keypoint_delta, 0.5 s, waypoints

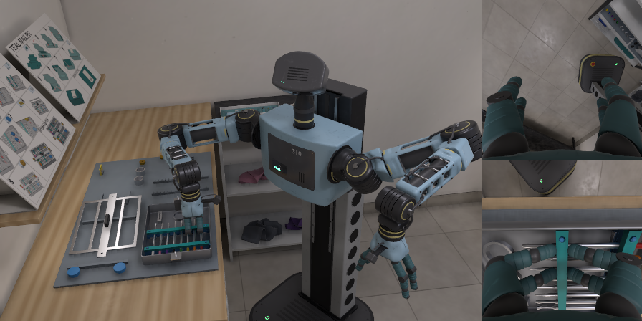R -207 956 1173, 0 100 0, 9 0 -100, 12, tips 19 -13 109, 19 15 109, -19 14 108, -19 -14 109. L 307 869 853, 0 100 0, -68 0 73, 112, tips 19 66 131, 19 -66 131, -19 -66 131, -19 66 131. Base. Camera 980, -3 51 86, 100 6 0

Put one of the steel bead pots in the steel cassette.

R501494500498501506499501493t500496500i500502500m500502500r500497500 L500500500 B500500500
